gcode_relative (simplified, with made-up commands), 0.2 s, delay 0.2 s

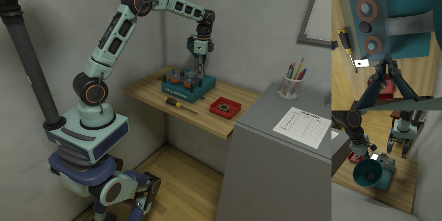R 545 -248 937, 0 0 -100, 100 0 0, 7. Base. Camera -446 -622 1425, 70 43 -57, 50 -86 -2

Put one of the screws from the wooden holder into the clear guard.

G91 G1 X-0.8 Y0.5 Z-0.3 A0.0 B0.0 C0.0 S17.6
